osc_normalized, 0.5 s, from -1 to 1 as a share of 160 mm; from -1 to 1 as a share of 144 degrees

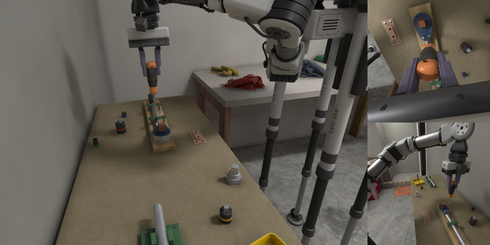R 699 -11 231, 0 1 -100, 100 -8 0, 29. Camera 799 677 392, -24 -87 -44, -96 29 -4

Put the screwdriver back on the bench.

[-0.048, 0.548, 0.246, -0.051, 0.003, 0.012, 0.51]
